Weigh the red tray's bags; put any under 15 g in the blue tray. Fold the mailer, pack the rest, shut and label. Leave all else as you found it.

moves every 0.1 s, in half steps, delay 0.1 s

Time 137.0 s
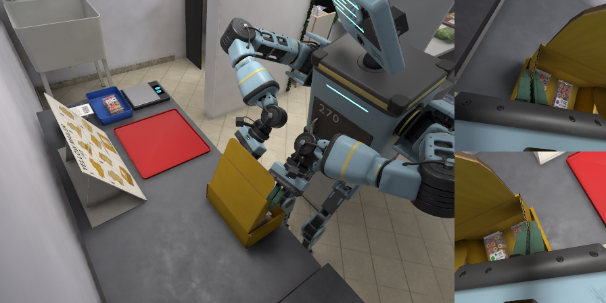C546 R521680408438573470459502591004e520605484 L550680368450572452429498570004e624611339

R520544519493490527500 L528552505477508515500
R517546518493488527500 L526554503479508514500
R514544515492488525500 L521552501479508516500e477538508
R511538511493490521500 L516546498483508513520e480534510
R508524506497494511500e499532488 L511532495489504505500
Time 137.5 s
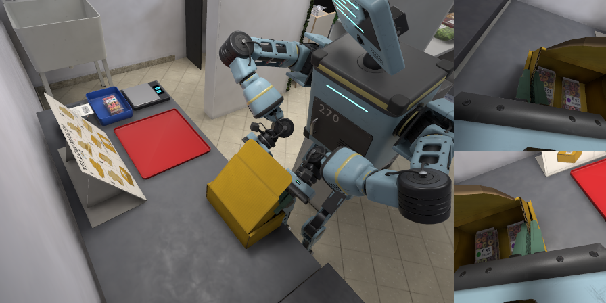C546 R525689413426551455449501586003e520615478 L556690370432550446437498578008e620620340

Re499518496
hold
L503498503501500498500
L525496516508504490500
L547490527514508482500e527476484
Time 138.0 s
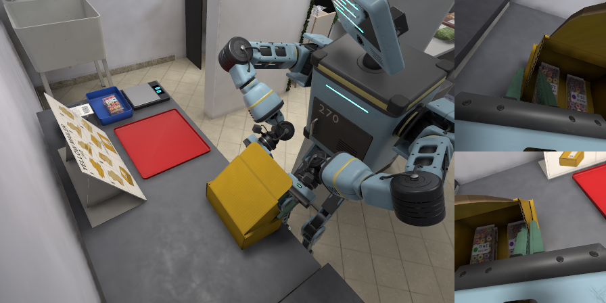C546 R526690413426549454448501585002e520616478 L559692371433553447438500579024e620620340

L554488531515508479500e527468486
L549490526513508480492e527472486
L535492505512504484500e535476482
L523494479511500487487
L519490457511498487500
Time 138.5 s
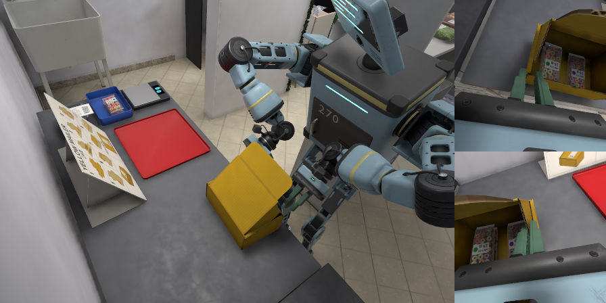C546 R526690413426549454448501585002e520617478 L570689374440568458442500582003e630613335

L518488443516494481495
L498484432524478475500e569488473
L473478424535462468500e540492487
L454478430539456467500e504490501
L444478441539452469500e469492515
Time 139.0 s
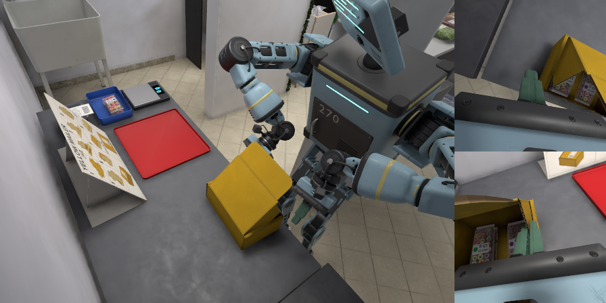C546 R526690413426549455448500586002e520616478 L567684356468589466425498566000e643609330

L432490463539448475500e440502525
L419500483535446482500
L404514505530444488500
L394524523525442493500
L398526528520446497500
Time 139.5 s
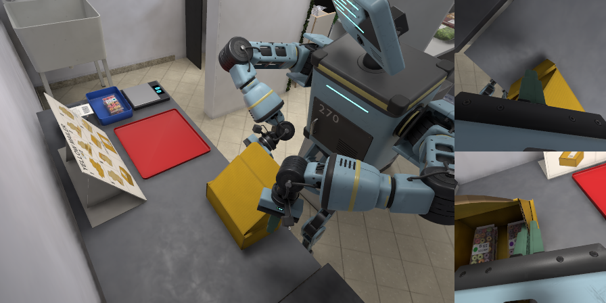C546 R526690413426549455448500586002e520616478 L544686353496599488402498520000e620615341

L407524525518450497500
L420520520516458498500
L438518515510468499500
L461510509506478500500
L482506503
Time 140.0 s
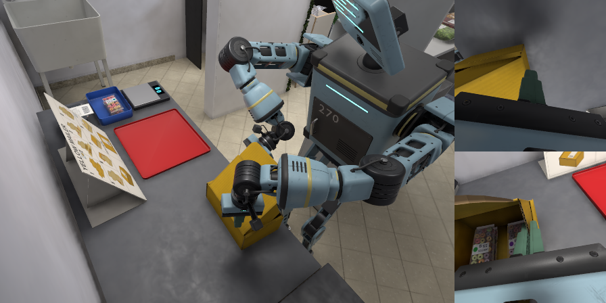C546 R526690413426549455448500585002e520616478 L526691358501600500401501485000e602626357

hold
hold
hold
L488528508500496500500
L476556517500492500500
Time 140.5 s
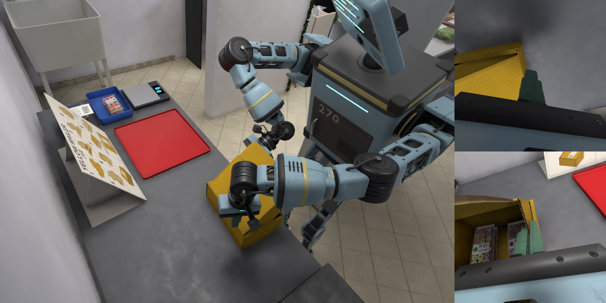C546 R526690413426549455448500586002e520616478 L525693358500600500401500483000e601627359

L476572519500494500500
R501504502501500498522 L485568512498496501500e483534529
L501560510e496524507
R503502503503500497500 L511542509e508514490
R525494514508500490500 L510522506
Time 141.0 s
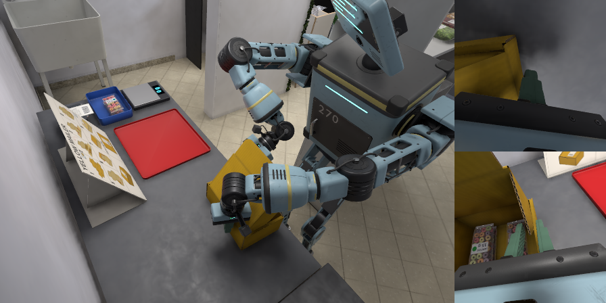C546 R526691413426550455448500585024e520617478 L522709362500600500402500480000e598636364

R547490527511498480500
R552488531513498478500e498476517
R544488533513498478500
R522490542516500477500
R505492548519500472532
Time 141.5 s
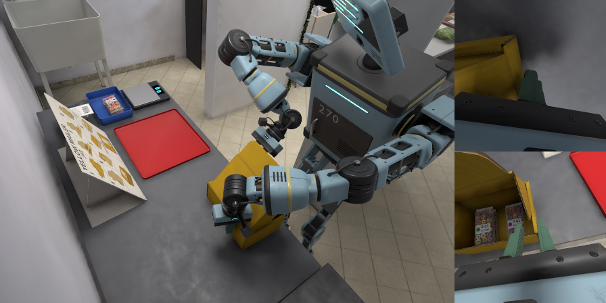C546 R536688422438568462447500585024e519611485 L523710363501600500402501480000e598636364

R532492533526500458500e482502565 L500502500
R573486509532500444529e486532531
R585468477534500443500e500520484
R576448450530500450500e512494453
R567444434526500458500 L499502498
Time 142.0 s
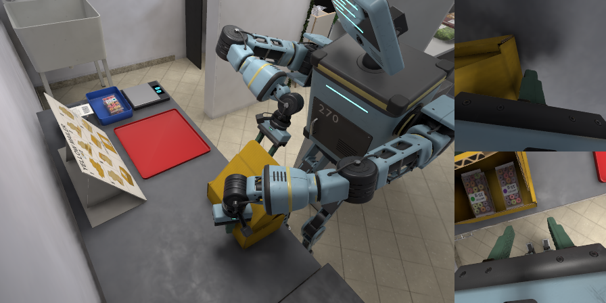C546 R552681422474595484447500585060e517612488 L523710363500600500402500480000e598636363

R561450427521500463500
R551466422517498472500
R543482422513498480500
R534492435508500485500
R525494454504500491500
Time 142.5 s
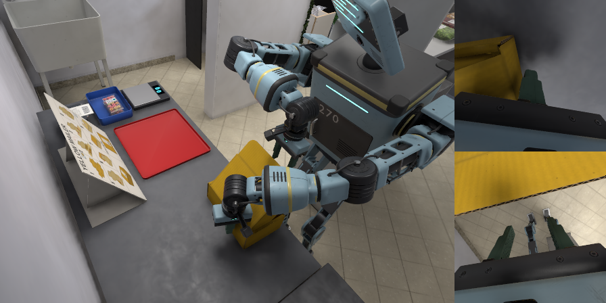C546 R565672403498600499447499585060e525613468 L523710363500600500402500480000e598636364

R512496476501500496500
hold
hold
hold
hold
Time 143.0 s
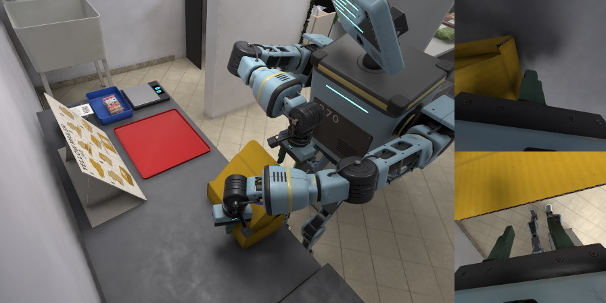C546 R567672400500600500447500585060e527614465 L523710363500600500402500480000e598636363

R484520494500498500500e498506501
R473540491500496500500e495514504
R485548498e494522502
R508542508
R520540513
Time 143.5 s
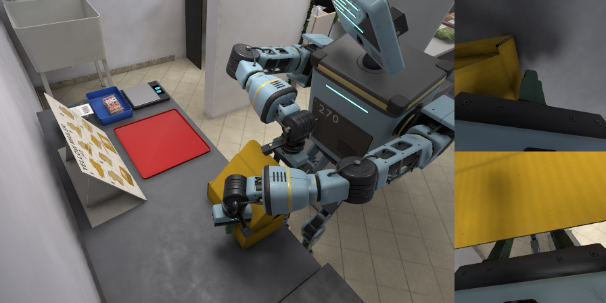C546 R564680399500600500445500584060e526617466 L523710363500600500402500480000e598636363

R520544513
R513550509
R503550503
R498550499
R493548496
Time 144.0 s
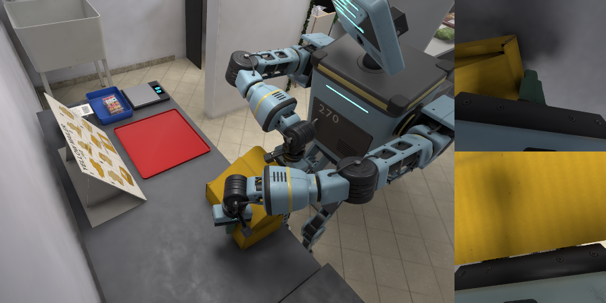C546 R567691401499600500445500584060e526622465 L523710363500600500402500480000e598636363

R480546489
R471542483
R471542483 L504504505502500499500
R478544489e501522496
R483542492
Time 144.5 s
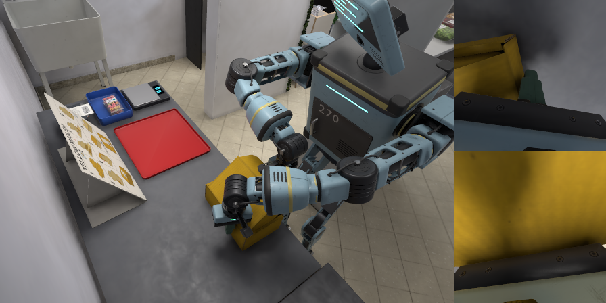C546 R563703398498600499445500583060e526630463 L523710362500600500402500479000e598636363

R481538491
R478530487 L501510502
R476526488 L501518502
R486524494 L502524501
R498522501 L502526501
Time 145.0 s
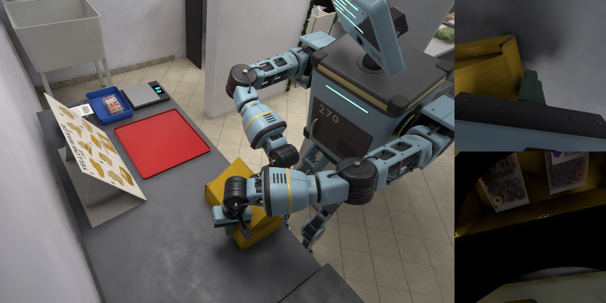C546 R559710396499600499445500583060e526634463 L523713362500600500402500479000e598638364

R505520503 L501526502
R507520504 L501526502498500501500
R505516503 L496522499494500508500
R505508503 L493516498489500513500
R507504502 L492512494490500515500
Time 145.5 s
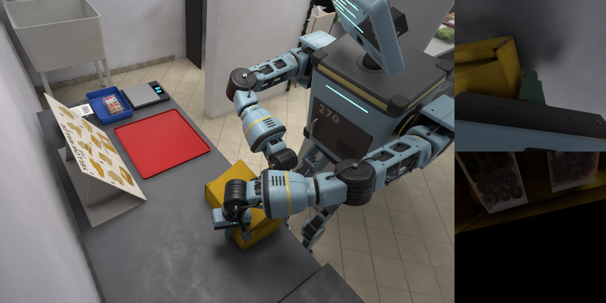C546 R561715397500600500445500584060e527637462 L522715362496600497402495479000e599639363

R510504508 L491510496490500515500
R525502516 L490508494488500518500
R535500523e500494500 L488504495487500520500
R528500517 L490502492486500518500
L492502492488500518500
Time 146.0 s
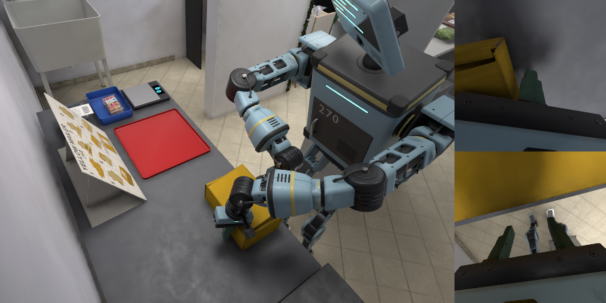C546 R567716401500600500445500584060e527637463 L520715361483598488404481481000e602636357

L489500491485500523500e512476482
L487498489483500528500
L484492488479500531500
L486492487479500531500
L487490489481500530500e512492484
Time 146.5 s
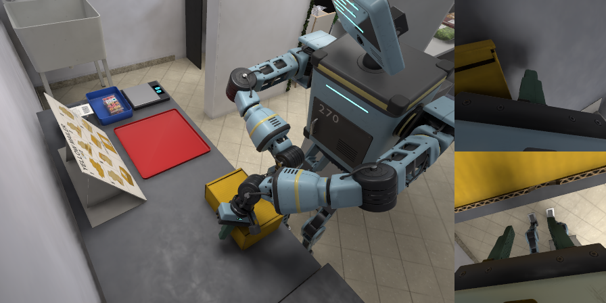C546 R567716401500600500445500584060e527637463 L517712359461589474411457485000e605629354

L489496491484500525500e514508484
L494504493490500517500
L496510495
hold
hold
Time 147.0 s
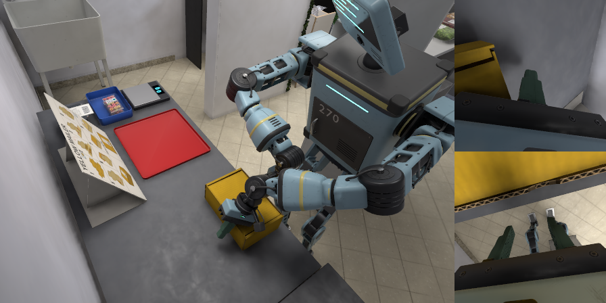C546 R567716401500600500445500584060e527637463 L515710358453583470416447488000e607629351

R490470503497500505500 L501500496508506492500
R481438507494500510500 L503486497523512477500
R473416514492502515500 L501464498531514471500
R468410521492506517500e486430531 L505456505539518467500
R466420526492512517500e489432530 L506460509537518469500
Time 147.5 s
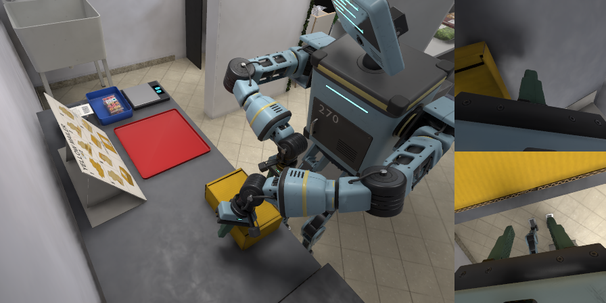C546 R562700404490599494447500585060e524625468 L517704358471595493406470487000e607630351

R466448528494516516500e491454527 L508468506531516475500
R467470530495520518500 L507476504521516480500
R469472529495522518500 L507476504518516481500
R469472529495522518500 L507474504518516481500
R451470542492532523500 L518474505510528485500
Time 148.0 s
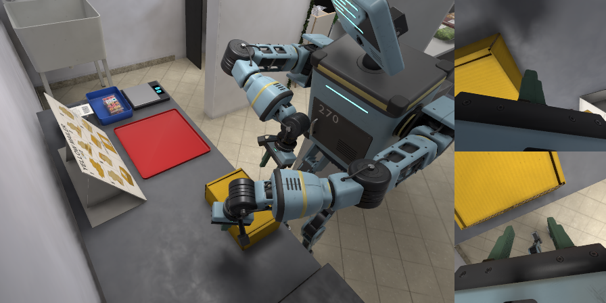C546 R553689411473596491463498593060e521616474 L519696359492598518400492497000e599633362

R426464564488546530500e488464549 L531476506500548494500
R409466570481548530500e485468566 L538478504490562503500
R402478560477540523500e481482582 L540480503486566508500
R403490547477530515500 L540484503484568511500
R412498534477520508497 L536484505482566511500e541466454
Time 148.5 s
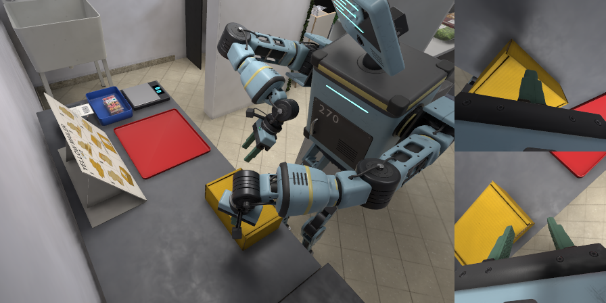C546 R530682427450586490499511599060e517610493 L528690360498599512414492550000e606627353

R411504531474514503500 L537488506482566511500e540470458
R395502535469514502494 L536484505483566513500e541472460
R382502545464516504500 L536482505485566512500e542476464
R379506550462518504495 L535484507484564511500
R379504550462518504500 L529486507486554508500
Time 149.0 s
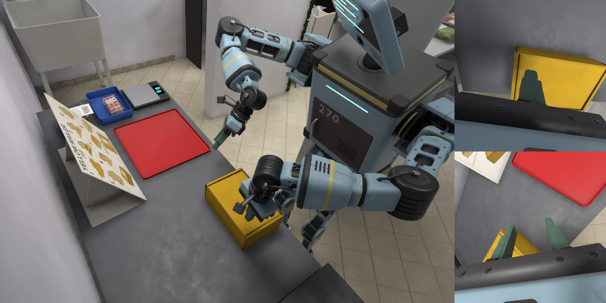C546 R501683437445579473513540591047e515618524 L537685362490599499459496591000e617620342

R381504549462518504496e522536598 L522492504489538507500
R379502550462518504500e526532586 L511494501495522504500
R379500552462518504495e526532572
R379502552462518504500e524530558
R379500552460516505495e520526542
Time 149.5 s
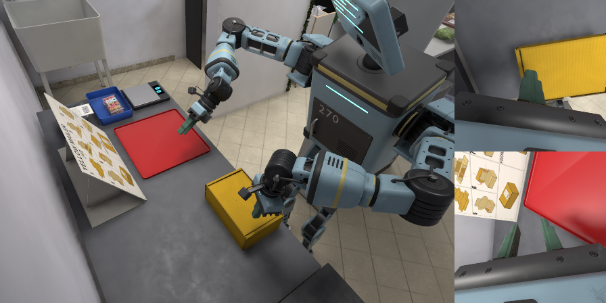C546 R469683449437565457525569568038e521627545 L540684362487599497477500597000e620619340

R381500551460516505500e514524527
R381504551461518502495 L502504499500500500500
R381500549461518502500
R385500548462518504500
R403500541468514503500e497544490
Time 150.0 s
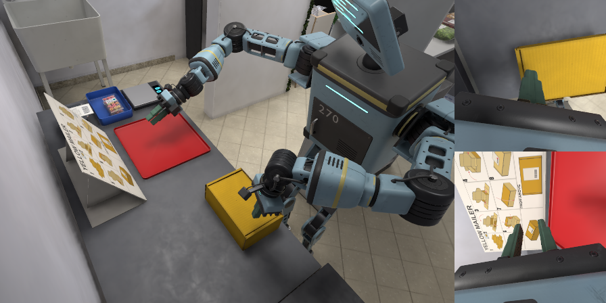C546 R437684463428546448531588535028e523634548 L540684362486599497477500597000e621619340

R430500532476510502500e497542488
R459500517486506502500e497528490
R485498504494504502497
R498502499
hold
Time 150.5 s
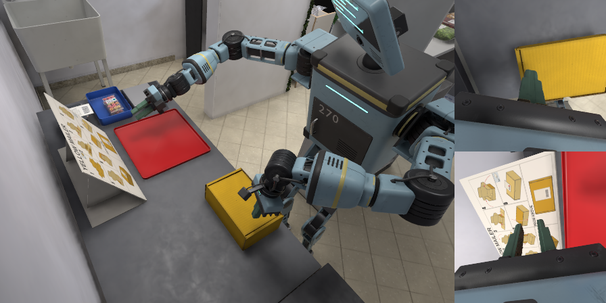C546 R427684467424539448532592522025e522641547 L540684362486599497477500597000e621619340

hold
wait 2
B501497500
B502492500
B503487500
B504482500
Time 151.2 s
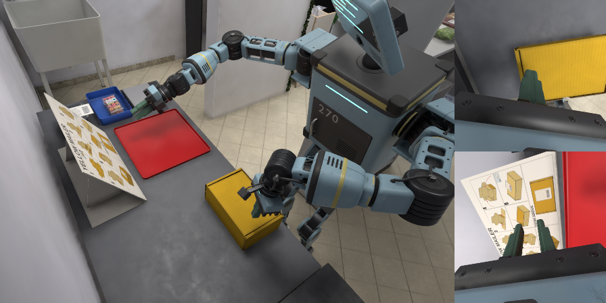C546 R425683468424539448532592523025e520641549 L539684363486599497477500597000e618619342

B506477500
R498500501 B507474499
B508470499
B509467500
B509465500
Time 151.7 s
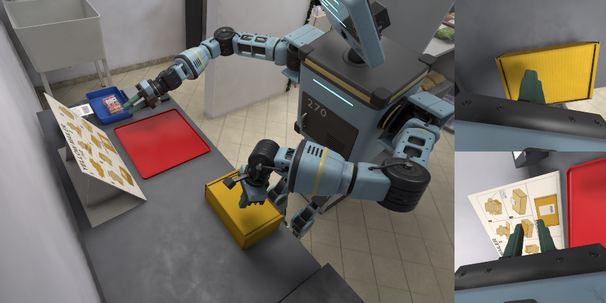C546 R414683478424539448532592522025e508641559 L528684373486599497478500597000e606619351

B509464499
B509463499
B510463500
B510464500
B509465499
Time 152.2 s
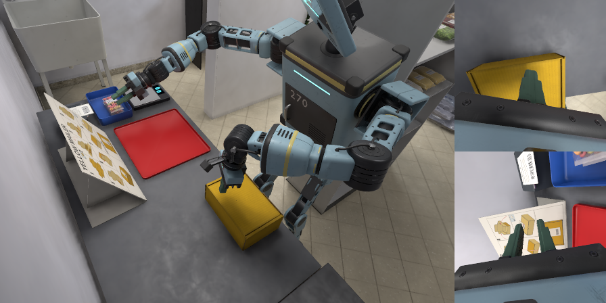C546 R399684491424539448532592522025e493641572 L512684386486599497478500597000e591619364

B508467499
B508470500
B507474500
B506478500
B505482500
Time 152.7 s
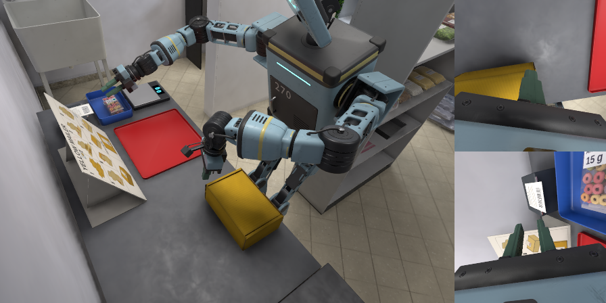C546 R386684503424539448532592522025e481641582 L499684397487599497478500598000e578619375

B503487500
B502492500
hold
hold
hold
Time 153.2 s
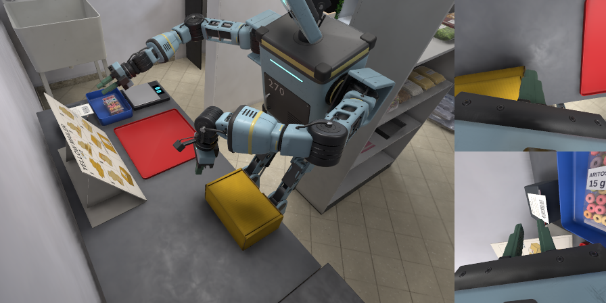C546 R382684506424539448532592522025e478641585 L495684400486599497478500598000e575619377

hold
hold
R487530489
R475558478e489548459
R468576467e487566444
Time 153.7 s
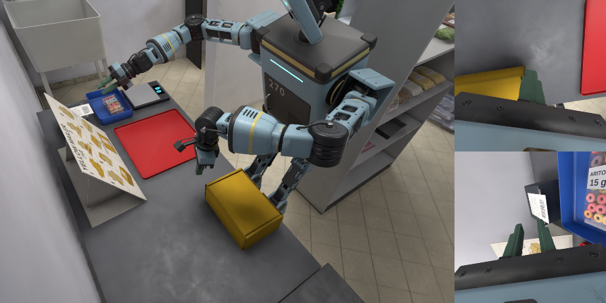C546 R380688504424539448532592522025e477645580 L495684400486599497478500598000e575619377

R464572468e489560437
R467550472499500498500e487534437
R471522477e485508446
R472506483e485494452
R477506484e486492456
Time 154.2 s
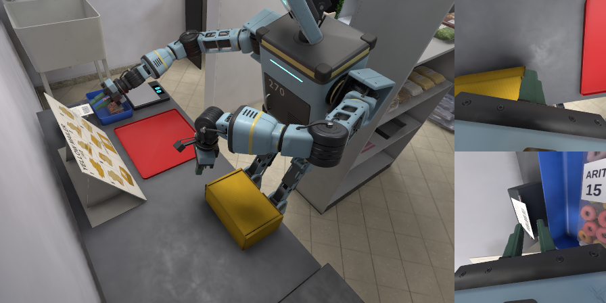C546 R372700496425539447533592522025e473653565 L495684400486599497478500598000e575619377

R485498490e493492473
R495500497e497498490
hold
R500502500500500500475
hold
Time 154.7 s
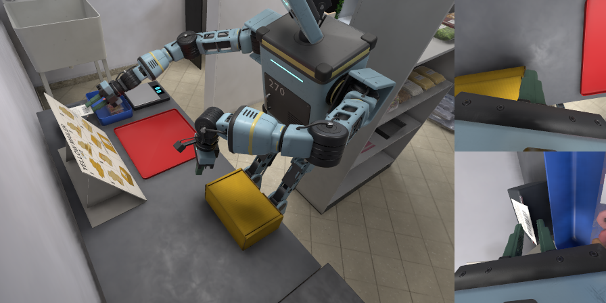C546 R369701495424539448533592522025e472652561 L495684400486599497478500598000e575619377

R500500500
hold
hold
hold
hold
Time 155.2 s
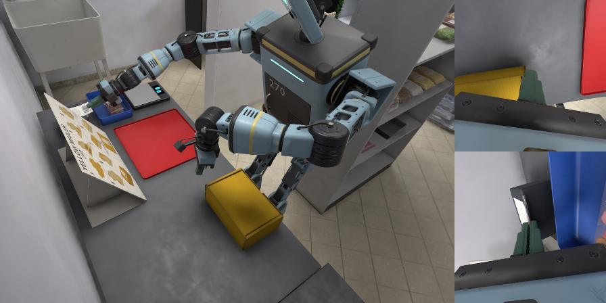C546 R369699495424538447532592521002e472652562 L495684400486599497478500598000e575619377

hold
hold
hold
R505484505
R513458509
R526440518e505454557
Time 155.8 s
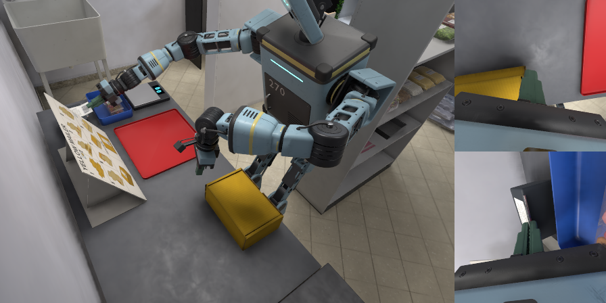C546 R369697495424539447532592522000e472650565 L495685400487599497478500598000e575619377

R534426520e509452564
R555424520e521458577
R576426514e531466585
R594444487e528482565
R607478452501500498500e518502535
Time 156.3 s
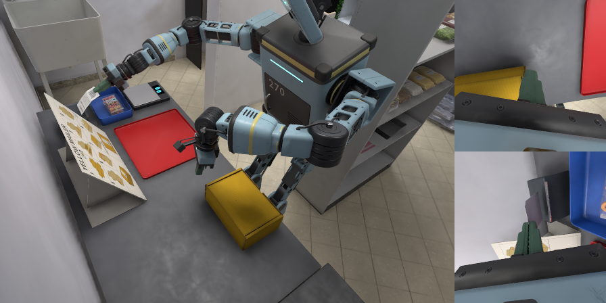C546 R384678500424539448532592522000e478640584 L495684400486599497478500598000e575619377

R609492429
R607494423
R607498423501500498500e497538480
R608498425501502498500e496554470
R610500424e496568455
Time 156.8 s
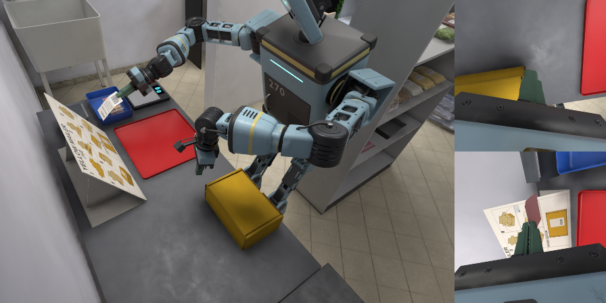C546 R413676482425541449534591523000e478648582 L495684400486599497478500598000e575619377

R610498424501500498500e499580444
R607498427501502498500e503592429
R609500427501502498500e507594413
R609500427e511582404
R606496425501502498500e520576393
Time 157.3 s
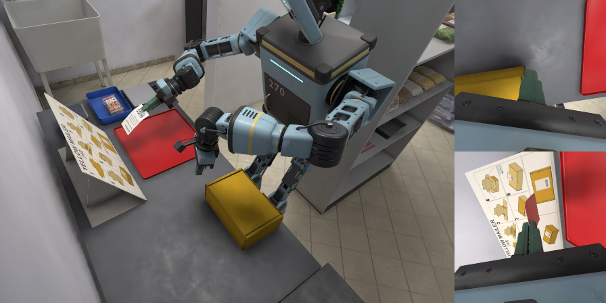C546 R443675462425544450536590524000e479671563 L495685400487599497478500598000e575619377

R608498425
R610500426501502498500
R610500426e543552378
R607498427502502499500e568560376
R607500427501500498500e589562378
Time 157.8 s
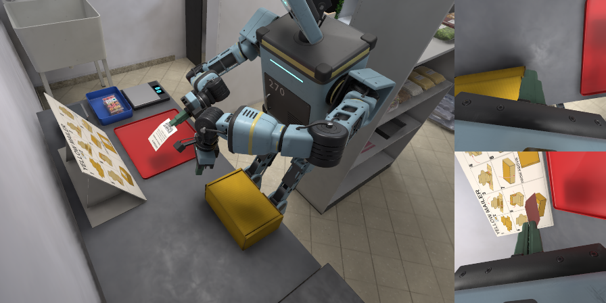C546 R472675443425545451538589524000e491687531 L495684400487599497478500598000e575619377

R601496431501500498500e602554389
R581500447e593540416
R556498464e570524446
R528500482500500500500e538510473
hold
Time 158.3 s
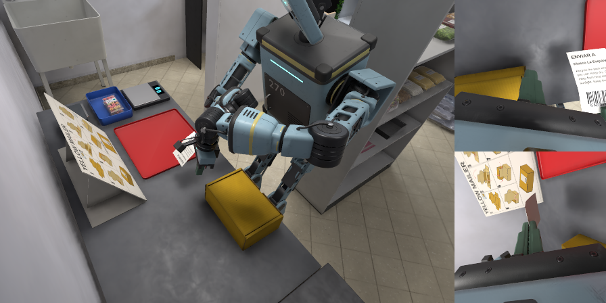C546 R494674429426547452539588525000e511696512 L495684400486599497478500598000e575619377

hold
hold
hold
B499503500
R500500500 B498508500
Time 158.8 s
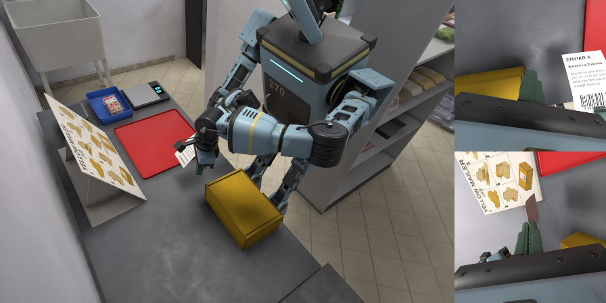C546 R494674429426547452539588525000e512696512 L495684400486599497478500598000e576619377

B497513500
B495517500
B494522501
B493526501
B492529501
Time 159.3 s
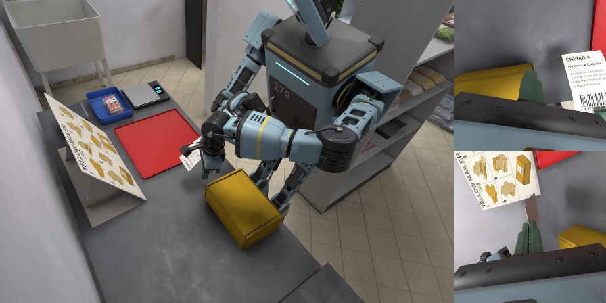C546 R501674423426547452539588525000e519696505 L502684394487599496478500597000e584619370

B491532500
B491535500
B491537501
B490537501
B490537501
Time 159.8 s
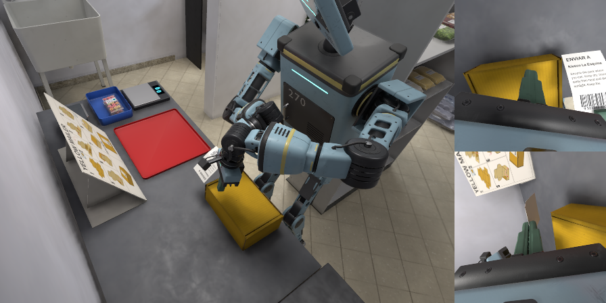C546 R516674411426547452539588525000e534696492 L517684382486599497477500597000e599619358

B490537500
B491535500
B491533501
B492530501
B493527500
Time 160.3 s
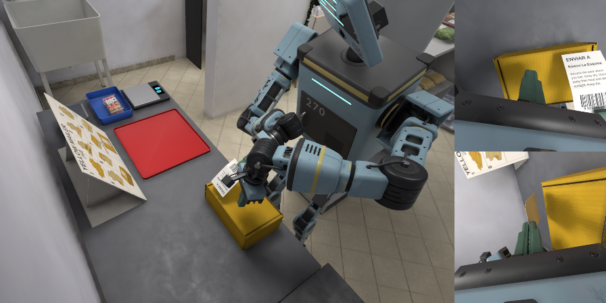C546 R531674398426547451539588525000e549696480 L533684369486599497477500597000e614619346

B494523500
B495519501
B496514501
B498509500
hold
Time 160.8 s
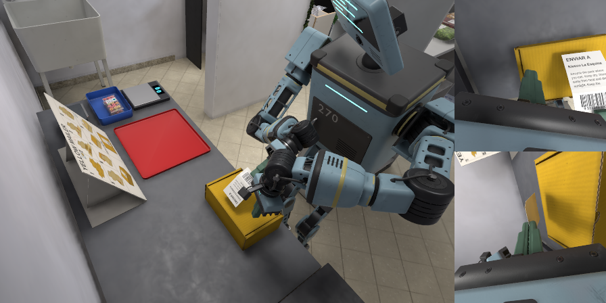C546 R540674391426547451539588526000e556696474 L541684362486599497477500597000e621619340

hold
hold
hold
hold
hold
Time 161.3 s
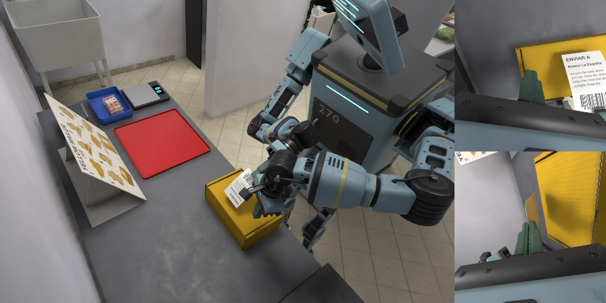C546 R540674391426547451539588525000e556696474 L541684362486599497477500597000e621619340

hold
hold
R499524496500498500500 L483510521500520500500
R495546491500496500500 L467520544500540500500
R496556495 L453532565500552500500
